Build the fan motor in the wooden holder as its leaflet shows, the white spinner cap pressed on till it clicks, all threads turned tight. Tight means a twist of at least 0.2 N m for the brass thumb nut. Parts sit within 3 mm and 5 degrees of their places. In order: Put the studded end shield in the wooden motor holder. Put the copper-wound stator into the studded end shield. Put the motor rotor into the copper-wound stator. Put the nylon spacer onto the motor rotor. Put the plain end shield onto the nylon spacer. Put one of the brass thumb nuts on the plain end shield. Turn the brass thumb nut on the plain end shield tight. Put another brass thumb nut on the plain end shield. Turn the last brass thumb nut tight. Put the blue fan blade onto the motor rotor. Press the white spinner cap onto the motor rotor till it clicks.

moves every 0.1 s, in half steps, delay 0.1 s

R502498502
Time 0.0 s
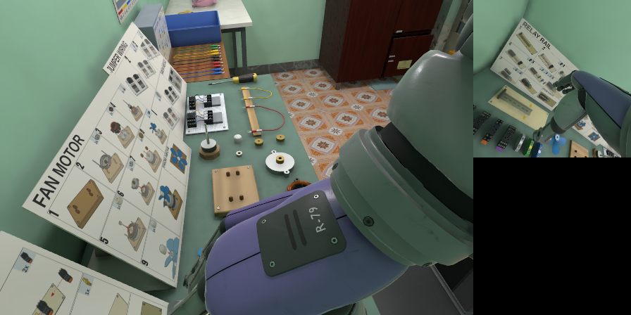C541 R503560267500600500400500491093t515490622i521603619m504605623r487605619l472601598e547519289

B496498500
B485493500
B472486500
B460481500
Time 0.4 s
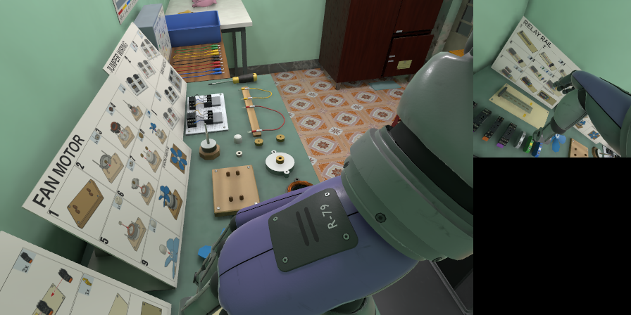C541 R506560269500600500400500491093t515490622i521603619m504605623r487605619l472601598e549519291

B451477500
B448475500
B449476500
B455479501
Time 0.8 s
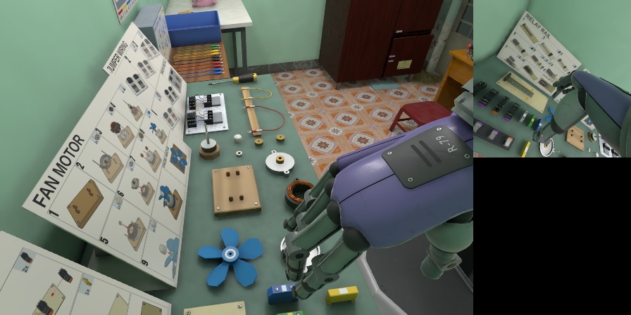C541 R526559281500600500400500491093t515490622i521603619m504605623r487605619l472601598e568519302

B465483501
B477489500
hold
hold
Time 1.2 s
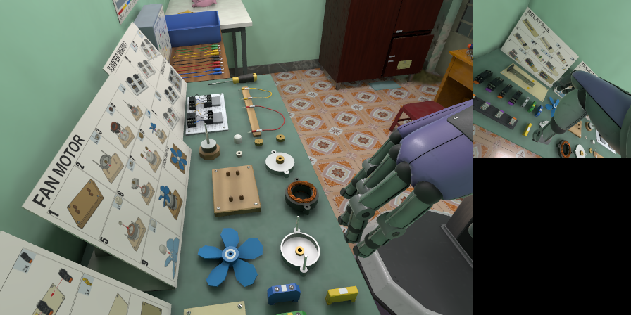C541 R539559288500600500400500491093t515490622i521603619m504605623r487605619l472601598e582520310

hold
hold
hold
hold
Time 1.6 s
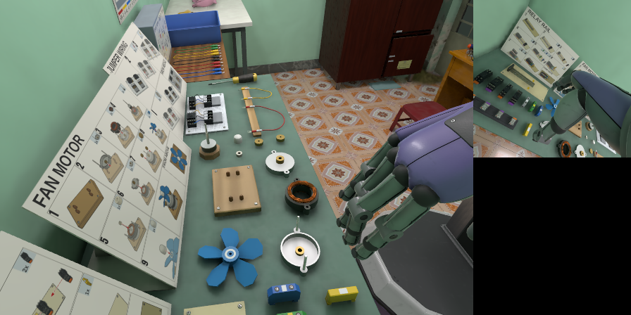C541 R538560288500600500400500491093t515490622i521603619m504605623r487605619l472601598e582519310

hold
R496512514t500502500i500498501m500498500r500498500l500498501
R491528528500502500500t500506501r500497500
R481552546500504500500t500519503i500491503m500495501
R475568556500504500500t500501500i500499500m500499500
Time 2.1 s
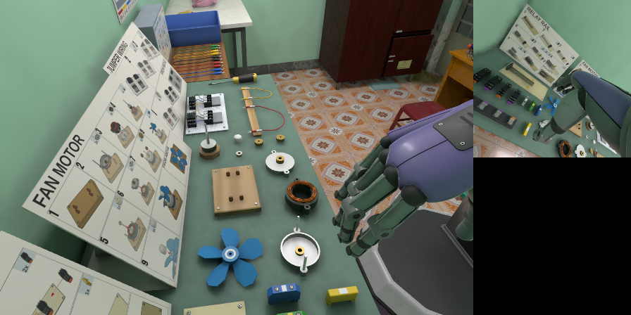C541 R537562290500600500400500492093t515492622i521602620m504604623r488604620l472600599e582522312

R471578567500504500500t500511501i500494502m500496501
R471580569500504500500t500491498i500504499m500501500
R469582571500506502500
R469584573500506502500i500504499
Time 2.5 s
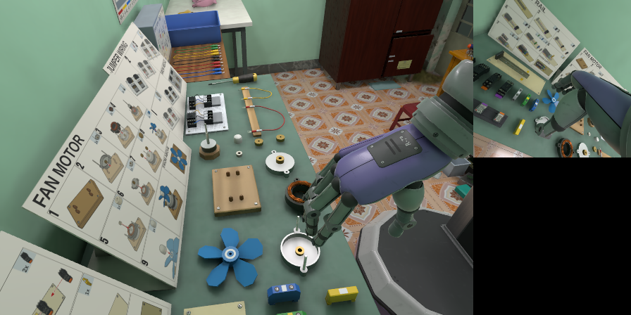C541 R532578303501600500400501494082t515502624i521597621m504601624r488602619l472599599e578536323

R469584573500506500500
R471582571500506500500
R471578567
R473572563500504502500
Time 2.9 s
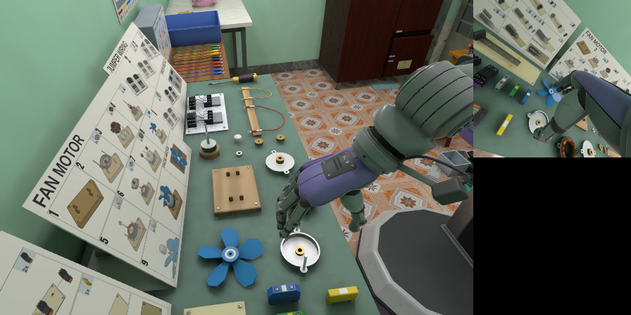C541 R525596317500600500400500499093t515493622i521601620m504602623r488602619l472599599e573551335

R479556550500504500500
R489538534
R494518518
hold
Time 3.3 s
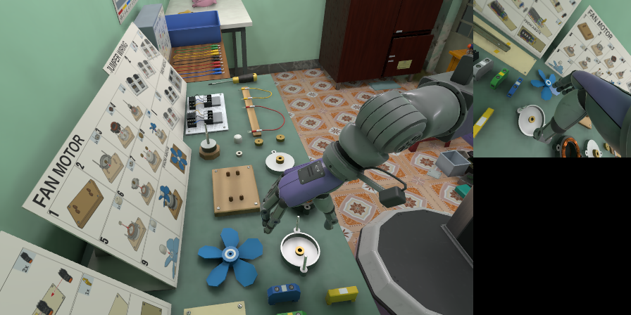C541 R520609327501600500400501501093t515493622i521601620m504602623r488602619l472599599e570561343

hold
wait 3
R502496504
hold
R502496504
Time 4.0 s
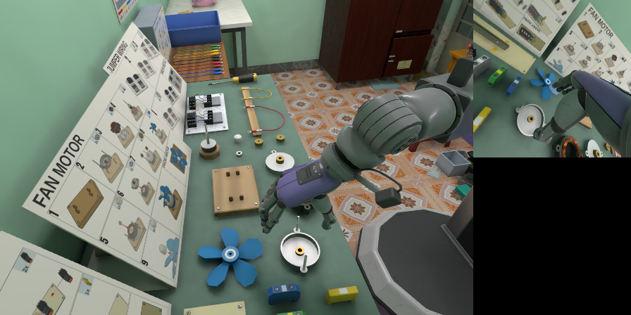C541 R520609328500600500400500501093t515493622i521601620m504602623r488602619l472599599e570562343

hold
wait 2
R512512504
R522528506500500502500
R522548506
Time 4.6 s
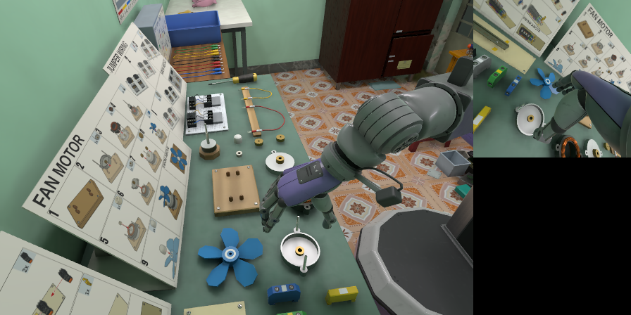C541 R521610328500600500400500501093t515493622i521601620m504602623r488602619l472599599e571562344

R514558504
R506556502
R502542502
R502522502
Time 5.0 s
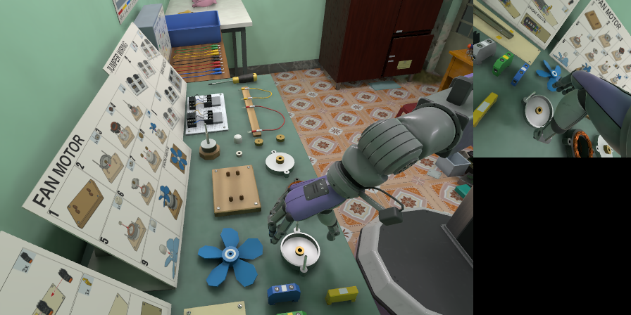C541 R524621329500600500400500501093t515493622i521601620m504602623r488602619l472599599e574572344

hold
hold
hold
R500500502
R500504502
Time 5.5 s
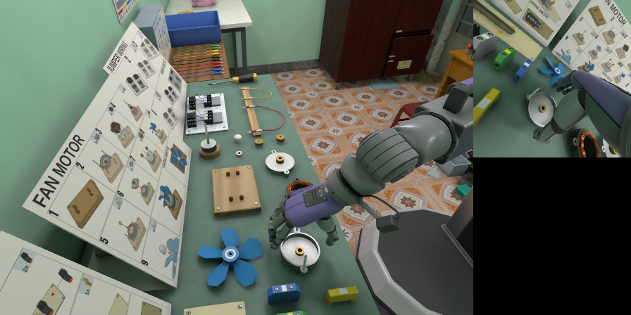C541 R524624329500600500400500501093t515493622i521601620m504602623r488602619l472599599e574574344

R500508502
R500508502
R500508502
R500508502
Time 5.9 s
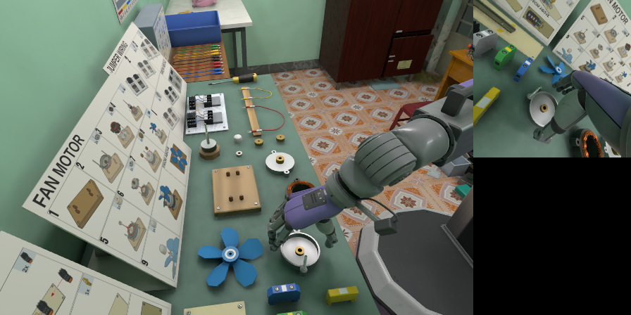C541 R524626329500600500400500501093t515493622i521601620m504602623r488602619l472599599e574576344

R500510502
R502510502
R502508502
R502508502
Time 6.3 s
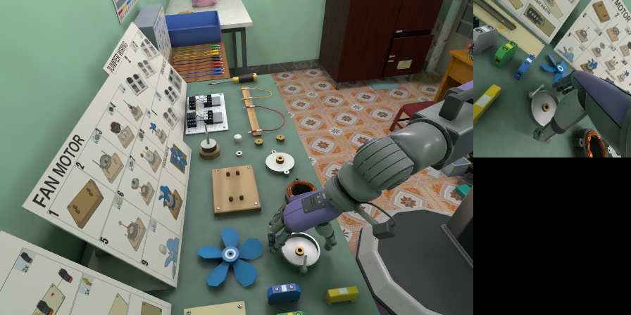C541 R524628329500600500400500501093t515493622i521601620m504602623r488602619l472599599e574578344

R500510502
R500510502
R500508502
R502508502
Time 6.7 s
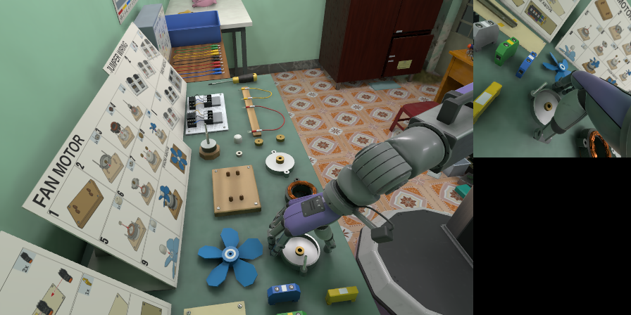C541 R524631329500600500400500501093t515493622i521601620m504602623r488602619l472599599e574580344

R502508502
R500508502
R500498502
Rm500500499
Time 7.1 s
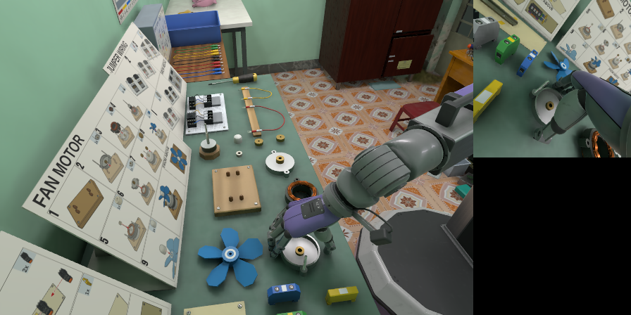C541 R524632329500600500400500501093t515493622i521601620m504602623r488602619l472599599e574581344

R502498502
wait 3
R500496504
R500494504500502498500t500502500i500499500m500497500r500498500l500501500
R500494502t500505500i500495501m500494500r500495500l500499501
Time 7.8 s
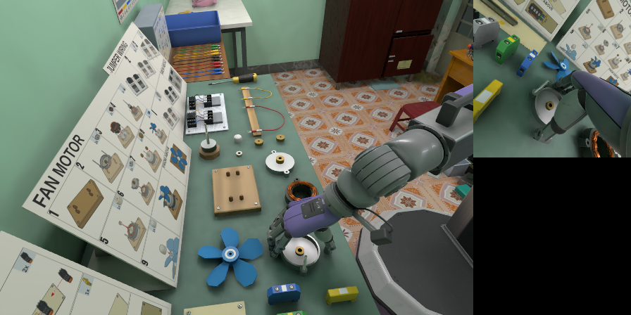C541 R524632329500600500400500501093t515493622i521601620m504602623r488602619l472599599e574581344

R500496502500500500500t500508500i500492502m500491500r500492500l500496502
R502498502t500510500m500489500r500490500l501493503
R502498502t500511500i500494502m500489501r500489500l501492504
Rt500511500i500493501m500494500r500490500
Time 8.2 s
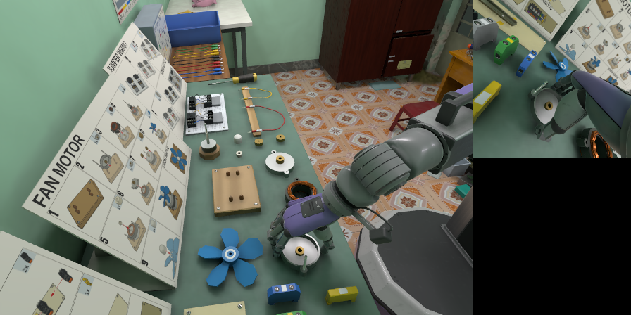C541 R524631329500600500400500501079t515500622i521594622m504593623r488594620l472596601e574580344

Rt500498500i500491501m500500501r500496500l500495502
Rt500510500i500490501m500497500r500496500l500494502
Rt501522499i499485501m500493500l500494502
Rt502535496i499482501m500491499
